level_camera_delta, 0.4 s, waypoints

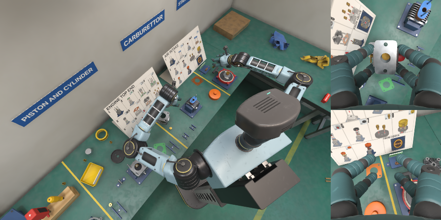R 354 892 828, -42 67 61, 82 0 57, 32, tips 19 -24 131, 19 24 131, -19 24 131, -19 -24 131. L 33 860 483, 8 94 34, 95 3 -30, 35, tips 19 25 130, 19 -26 130, -19 -22 129, -19 21 129. Base. Camera 1144, 0 90 44, 100 0 0

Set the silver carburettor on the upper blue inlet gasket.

R500500500500500500501t500500500i500501500m500500500r500500500 L630523557501546502485t500483494i500529487m501519494r501480493 B500500500
